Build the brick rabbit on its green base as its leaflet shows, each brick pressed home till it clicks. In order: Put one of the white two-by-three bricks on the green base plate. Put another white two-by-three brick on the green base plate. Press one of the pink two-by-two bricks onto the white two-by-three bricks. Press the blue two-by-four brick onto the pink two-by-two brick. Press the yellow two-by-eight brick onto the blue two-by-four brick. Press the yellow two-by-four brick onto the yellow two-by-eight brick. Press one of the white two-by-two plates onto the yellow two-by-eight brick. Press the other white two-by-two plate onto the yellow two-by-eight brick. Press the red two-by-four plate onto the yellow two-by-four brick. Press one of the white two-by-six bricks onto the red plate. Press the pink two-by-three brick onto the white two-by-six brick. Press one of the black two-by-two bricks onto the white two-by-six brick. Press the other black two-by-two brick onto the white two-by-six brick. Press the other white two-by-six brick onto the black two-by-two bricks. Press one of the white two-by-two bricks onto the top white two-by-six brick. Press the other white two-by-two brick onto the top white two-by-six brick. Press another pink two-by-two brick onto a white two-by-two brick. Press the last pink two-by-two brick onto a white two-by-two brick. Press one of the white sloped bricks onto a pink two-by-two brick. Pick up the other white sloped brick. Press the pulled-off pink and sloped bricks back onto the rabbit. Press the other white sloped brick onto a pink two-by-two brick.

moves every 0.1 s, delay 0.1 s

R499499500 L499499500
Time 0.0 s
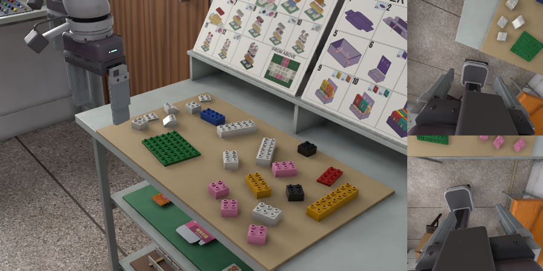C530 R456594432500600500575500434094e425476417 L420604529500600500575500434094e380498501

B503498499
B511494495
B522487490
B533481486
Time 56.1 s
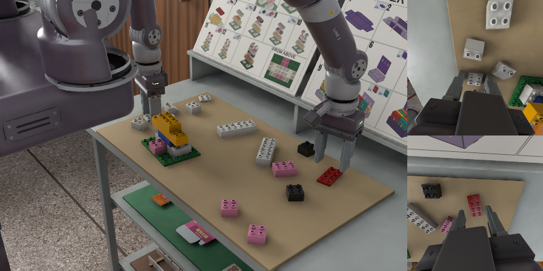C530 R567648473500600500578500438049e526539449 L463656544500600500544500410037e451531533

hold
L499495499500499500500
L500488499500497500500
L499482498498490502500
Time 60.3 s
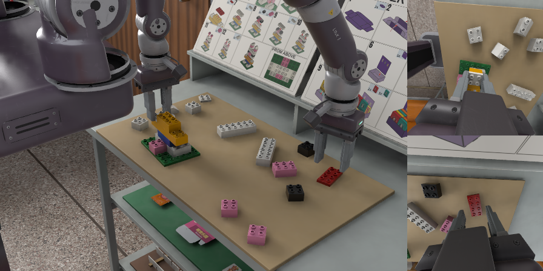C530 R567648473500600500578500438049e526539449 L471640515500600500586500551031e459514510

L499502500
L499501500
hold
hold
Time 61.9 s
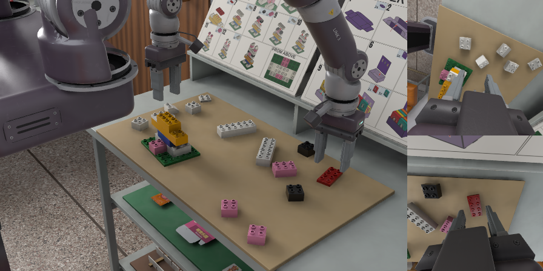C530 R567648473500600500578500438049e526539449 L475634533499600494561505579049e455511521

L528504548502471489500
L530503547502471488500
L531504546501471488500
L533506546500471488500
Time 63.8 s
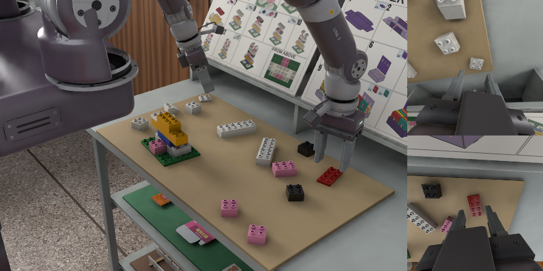C530 R567648473500600500578500438049e526539449 L501647573533594507481500598049e452537539

L499519499
L499515499
L499508499
hold
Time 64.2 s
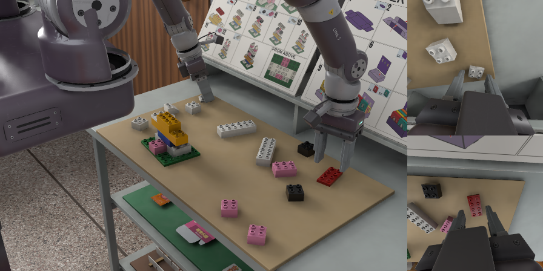C530 R567648473500600500578500438049e526539449 L501654573533594506481500598049e452544539

hold
L499499499
hold
L499499499500500500460
L499499500500500500460
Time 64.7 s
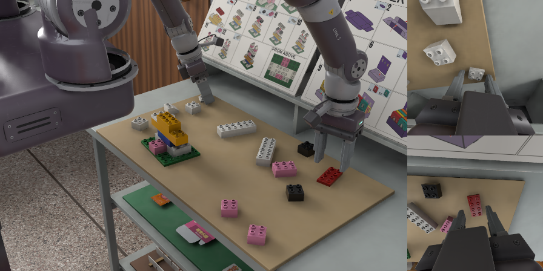C530 R567648473500600500578500438049e526539449 L501655573533594507481500598049e452545539

L499499500500500500460
hold
L499498499
L498491496500501500500
L497483492500503500500
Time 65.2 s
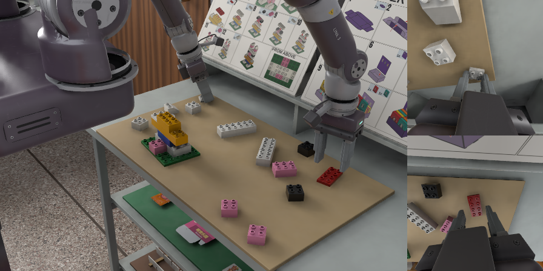C530 R567648473500600500578500438049e526539449 L501655573533594507481500598031e452545539

L495476481500509502500
L492474468500515503500
L490476457500519503500
L489480450500521503500
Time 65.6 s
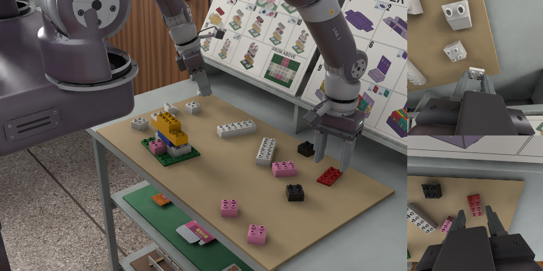C530 R567648473500600500578500438049e526539449 L499646565532595503493499600031e452534536

L488483448499522503500
L488484447499522503500
L488485447499522502500
L488485447499522501500
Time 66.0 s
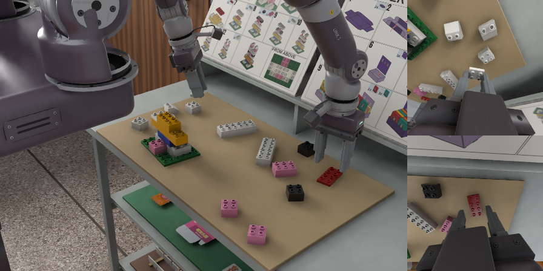C530 R567648473500600500578500438049e526539449 L495639544528596495524498597031e452523526

L487484447498522501500
L487484447498522501500
L488485447498522500500
L488485447497522499500
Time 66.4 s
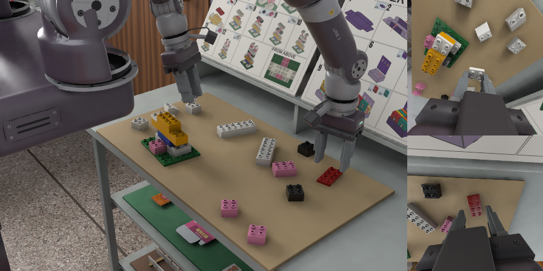C530 R567648473500600500578500438049e526539449 L491632522524596486553499585031e450515515

L488488446497522499500
L488494448497522498500
L490507457497519498500
L492518468497516498500
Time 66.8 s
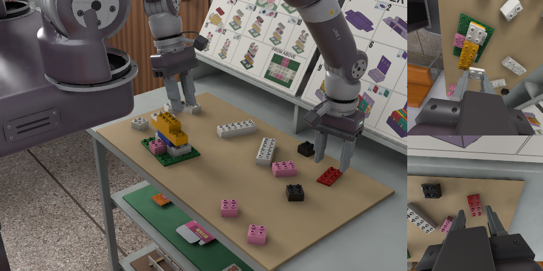C530 R567648473500600500578500438049e526539449 L487628500520595477577500564031e447510503

L495522481498510499500
L497518492
L498510498
hold
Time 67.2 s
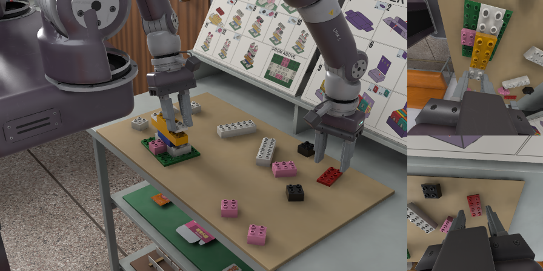C530 R567648473500600500578500438049e526539449 L485636491517594471586500552031e449518500

L498500500
hold
hold
hold
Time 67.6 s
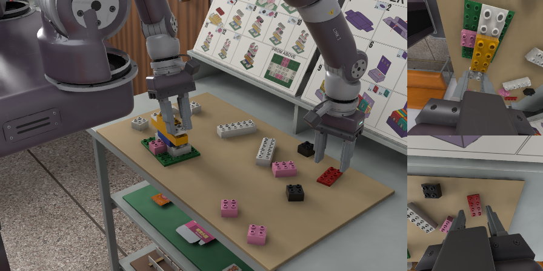C530 R567648473500600500578500438049e526539449 L485637491517594471586500552031e448519500

hold
L499500500
L500501501499500499500
L499502501
L498503501
L499502499
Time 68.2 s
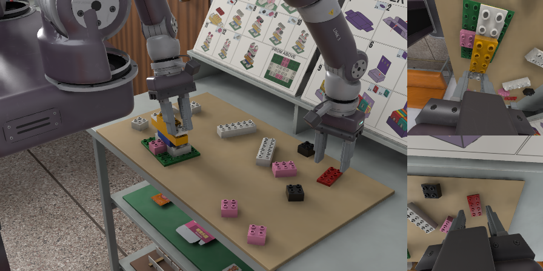C530 R567648473500600500578500438049e526539449 L485638491518594470586500552031e448520500

hold
L500500500
L500500501
hold
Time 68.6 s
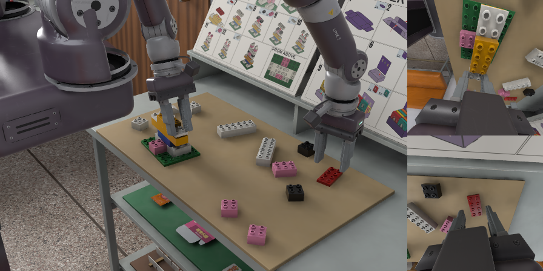C530 R567648473500600500578500438049e526539449 L485638491518594470585500552031e448520500

R499499500 L498500500
R499503500 L497503500
R499508500 L497506500
R499515500 L497507500
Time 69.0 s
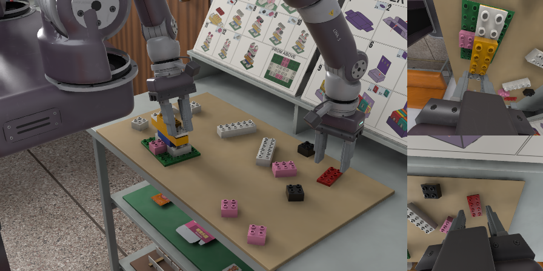C530 R567649473500600500578500438049e526539449 L485638491518594470585500552031e448521501

R499518500 L497507500
R499514501 L498503500
R499508501 L498501500
hold
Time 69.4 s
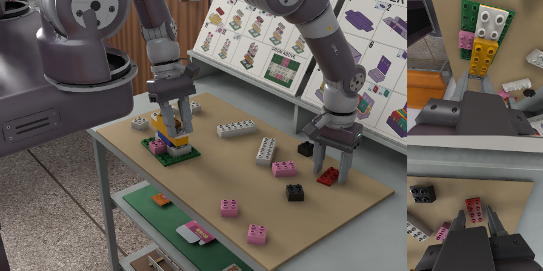C530 R567655473500600500578500438049e526546449 L485639491518594470586500552031e448521501

hold
L498500500
hold
R499499500500500500460 L498500500500500500518
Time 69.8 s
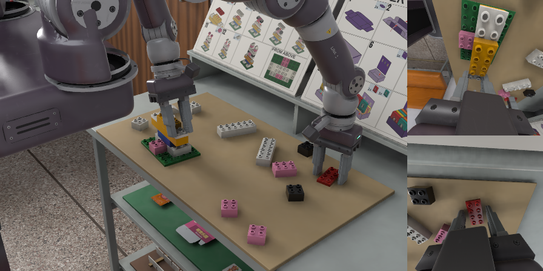C530 R567656473500600500578500438049e526547449 L485639491518594470586500552031e448521501

R499499500500500500460
R499499500500500500463
hold
R499497500 L499498500
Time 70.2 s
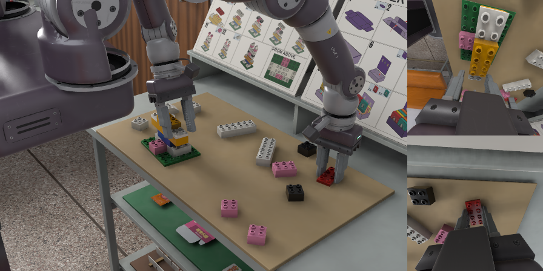C530 R567656473500600500578501438031e526547449 L485639492518594470586500552049e448521501

R498490500 L499490500501501500500
R495481501500498500500 L498480502502504500500
R486473504500492500500 L496470509505511499500
R476469508500486500500 L492464518508518498500
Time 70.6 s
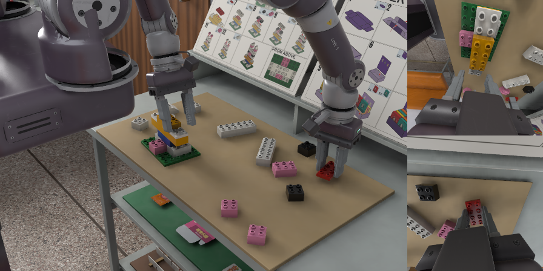C530 R566651473500600501580500440031e526543449 L485634492517594472588499548049e448517500

R464472512499483500500 L487470533509524497500
R455478516499482500500 L483482546510527498500
R451485518500481501500 L481495554510527499500
R450489519500481501500 L481502556510527499500
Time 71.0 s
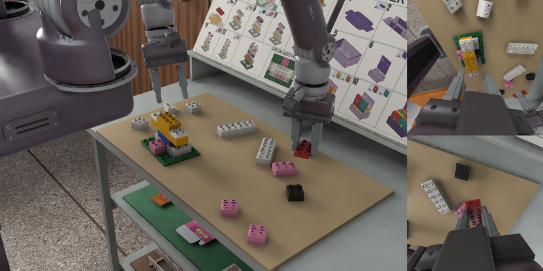C530 R550641479501600500592499461031e519527454 L479623507512597480598490514049e444506505

R450491518500481501500 L481506556510528500500
R449491518500481501500 L481507555510528501500
R449491518500480501500 L480507555510528501500
R449491517500480501500 L480507554510527502500
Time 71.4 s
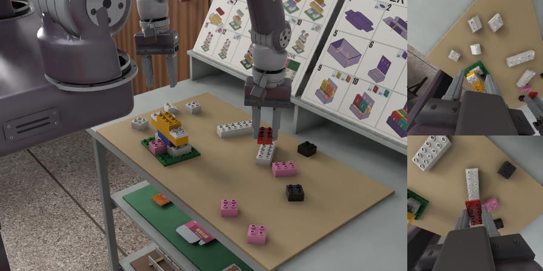C530 R529637486501600500599499488031e508518462 L471626531506599489596491473049e441508515

R450491517500481501500e484493511 L483505549509525502500e493511519
R450491518500481501500e469488518 L486504541507521503500
R450491518500481500500e466489517 L489503530505515502500
R449492518500481500500e466492515 L492502520504510502500
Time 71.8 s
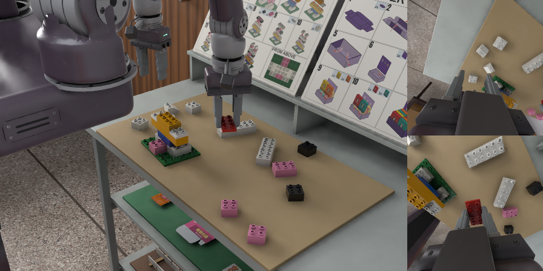C530 R508633494500600500599500516031e496512469 L464628550501600497582497443049e438511524

R450492518500481501500e465493513 L496501511503505501500
R451492517501481501500e467495512
R455496515501482501500
R461500513500485501500
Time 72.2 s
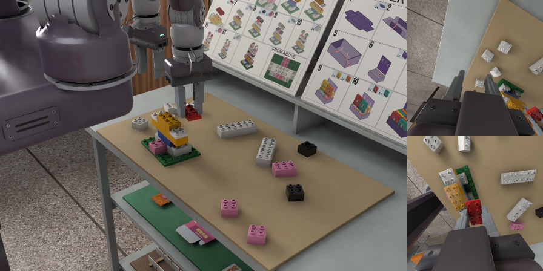C530 R487630501501600500591499542031e480509474 L463629554500600500578500437049e437513526

R473506510500491501500
R484510506
R493507502
R497502500
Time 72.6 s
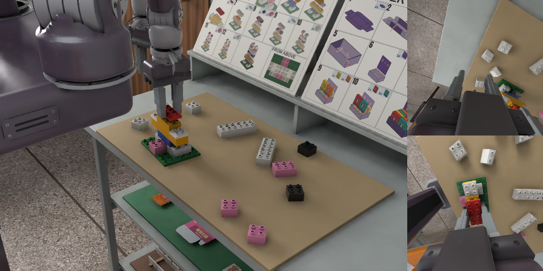C530 R477633505500600500585500552031e472511478 L463629554500600500578500438049e437513526

hold
hold
hold
hold
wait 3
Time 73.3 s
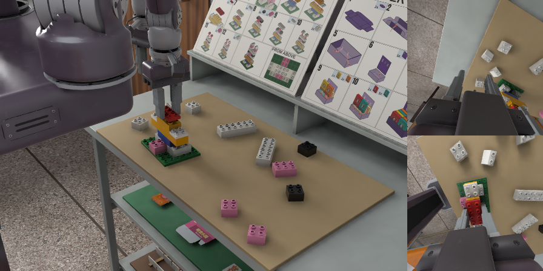C530 R477634505500600500586500552031e472511478 L463629554500600500578500438049e437513526

R501499498 L500498498
hold
L500499498
hold
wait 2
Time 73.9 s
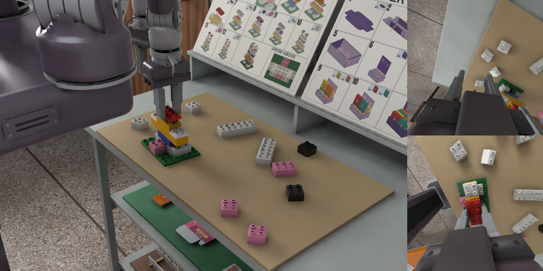C530 R477633505500600500586500552031e472511478 L463629554500600500578500438049e437513526

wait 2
R499502498
R499505497
hold
R501500498
R501500499
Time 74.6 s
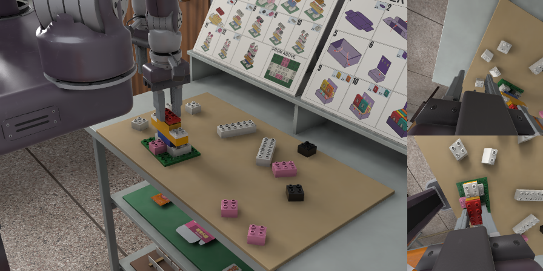C530 R477635505500600500586500552031e472512478 L463629554500600500578500438049e437513526

R500500501
R499500500
R498501500
R498505498
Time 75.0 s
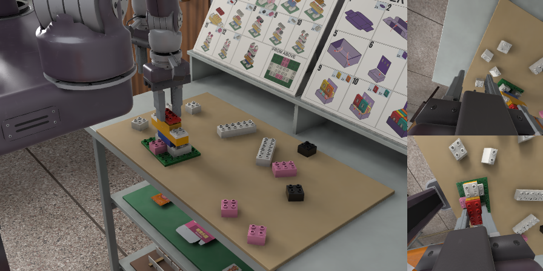C530 R477635505500600500586500552031e472513479 L463629554500600500578500438049e437513526

R499509498
R499512497
R499512497
R499506498
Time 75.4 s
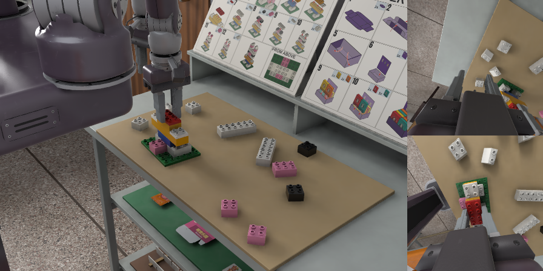C530 R477636505500600500586500552031e472513479 L463629554500600500578500438049e438513526

R499502498
R499501498
hold
hold
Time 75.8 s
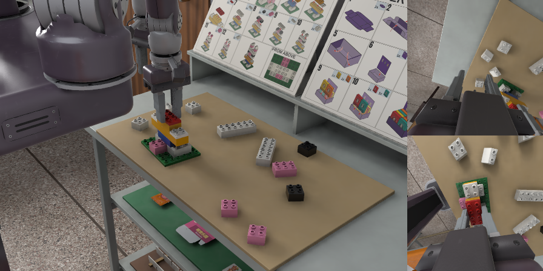C530 R477636505500600500586500552031e472513479 L463629554500600500578500438049e438513526

hold
R499501499500500500518
hold
hold
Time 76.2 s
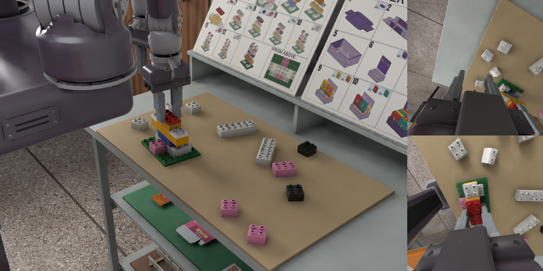C530 R477636505500600500586500552036e472513479 L463629554500600500578500438049e437513526

hold
R500498498
R501491498500499500500
R504483497500497500500 L501499498500501500500
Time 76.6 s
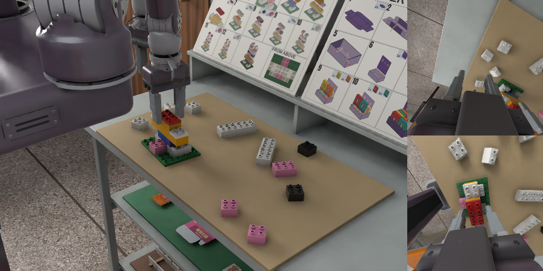C530 R477636504500600500585500552049e472513479 L463629554500600500578500438049e437513526

R514477493500491500500 L508501494500503500500
R526478487500484500500 L518503489500505500500
R538489482500480500500 L528506483500508500500
R545501480500478500500 L534507479500510500500
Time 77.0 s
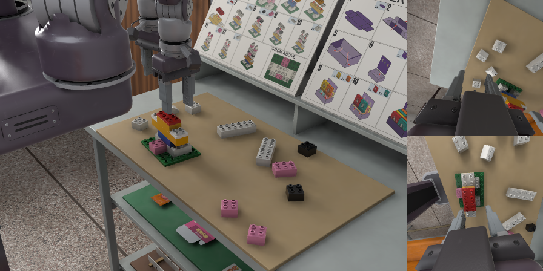C530 R485627501500600501576500565049e476506475 L468630551500600500575500433049e440514525

R547509479499476500500 L539508477500512500500
R546513479499476499500 L541509476500513499500
R546514479500477499500 L541509476500512499500
R546513479500477499500 L541509475500512499500
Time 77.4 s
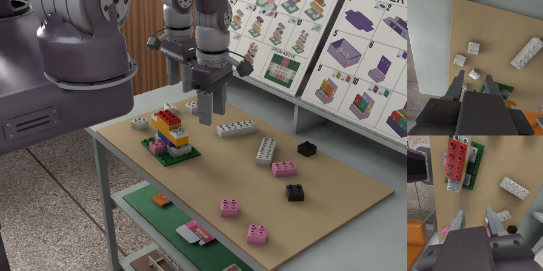C530 R505631493499600500549501587049e490509470 L485634542500600500562500421049e450519520

R546513479500477499500 L541509475500513499500
R546514479500477499500 L541509476500513499500
R546515479500476499500 L541510476500512499500
R546515480500477499500 L540511477500512499500
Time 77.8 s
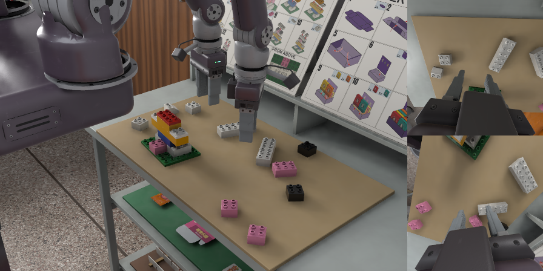C530 R525637485499600500518500598049e504515464 L502638532500600500547501412049e460527514

R540517483500479499500 L535513479500511499500
R533518486500483499500 L529515483500509499500
R521518490500490499500 L519516489
R511515495 L510514494499502499500
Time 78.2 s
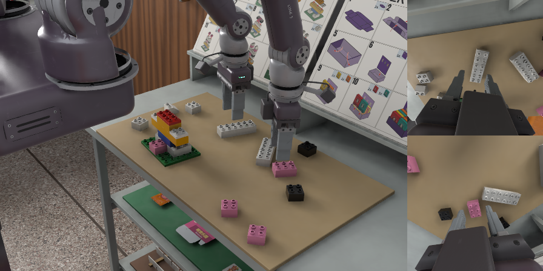C530 R541645478499600500490500599049e515524458 L517644525499600501533501406049e467539508

R504508498 L503508498
R500502500 L499502500500500499500
hold
hold
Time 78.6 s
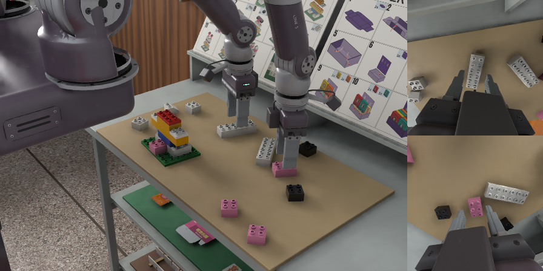C530 R543648478500600500489500599049e517528457 L519647524500600500533500406049e469544507

L499499500
hold
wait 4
R499499501 L498499501
R498499501
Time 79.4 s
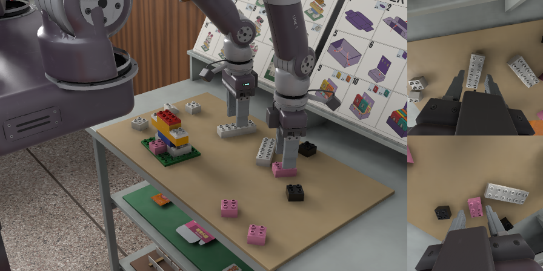C530 R543648478500600500489500599049e517529457 L519647524500600500533500406049e469544507

hold
hold
hold
L499503500
L499508500
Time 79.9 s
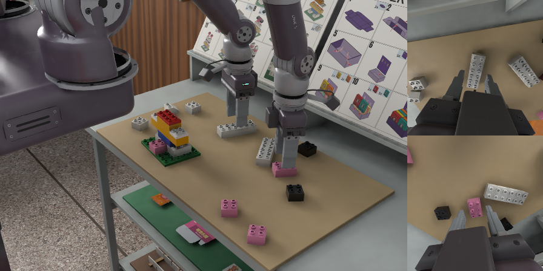C530 R542648478500600500489500599049e517529457 L518647524500600500533500406049e469544508

L498513500
L499514500
L499511500
L499506500
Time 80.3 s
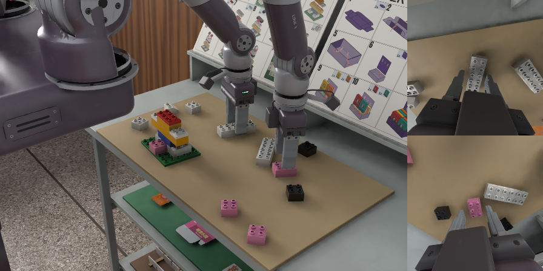C530 R542648478500600500489500599049e517529457 L518653524500600500533500406049e469549508

hold
hold
hold
L499499500500500500460
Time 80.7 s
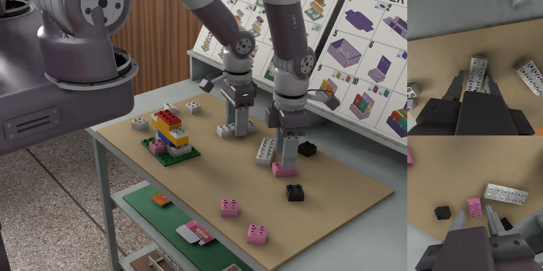C530 R542648478500600500489500599049e517529457 L518654524500600500533500406049e469551508

L499499500500500500460
L499499499500500500466
hold
L497495499500501500500
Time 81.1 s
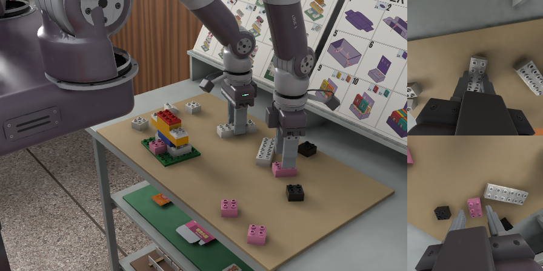C530 R542648478500600500489500599049e517529457 L518654524500600500533500406030e469551508

L493488498500503500500
L487480495500509500500
L480475491500518500500
L474472487500526500500
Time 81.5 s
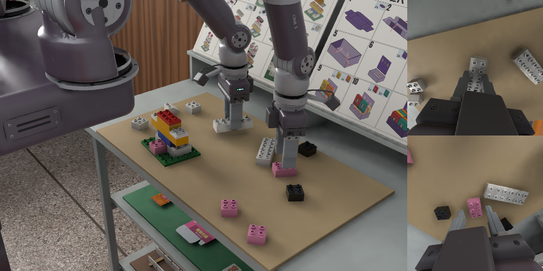C530 R543648478500600500489500599049e517529457 L515649523501600500524500403030e468544507

L469471485500530501500
L466471484500532501500
L465472484500532501500e478467491
L465472484500532501500
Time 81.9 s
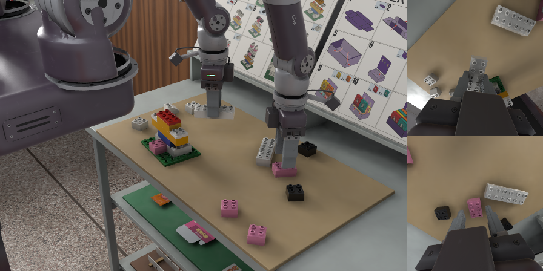C530 R542648478500600500489500599049e517529457 L502637516501600500480501402030e462526504

L465472484500533501500
L465473484500533501500
L464475483500532502500
L466485484500530501500
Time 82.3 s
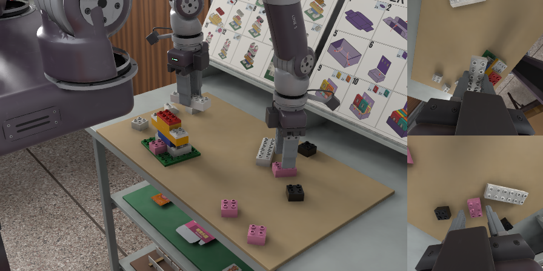C530 R542648478500600500489500599049e517529457 L488626509501600501438501422030e452512499

L470500487500528501500
L478512491499521501500
R500499500 L489517495
L496514498500502500500
